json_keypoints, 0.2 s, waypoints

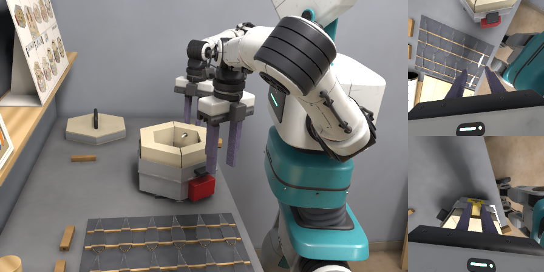R 355 -254 997, 2 6 -100, -94 34 0, 26. L 278 140 1077, 0 0 -100, -77 -64 0, 53. Base. Camera 342 937 1493, -2 -92 -40, -100 -1 7
{"right": {"points": [352.5, -261.8, 1117.1, 376.6, -262.4, 997.3, 333.5, -246.6, 997.4]}, "left": {"points": [278.4, 140.8, 1197.2, 250.4, 117.0, 1077.3, 305.9, 163.8, 1077.1]}, "base": [0.0, 0.0, 0.000]}

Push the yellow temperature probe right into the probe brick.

{"right": {"points": [352.3, -261.8, 1116.9, 375.9, -262.0, 997.2, 334.2, -246.7, 997.2]}, "base": [-0.2, 0.0, 0.000]}
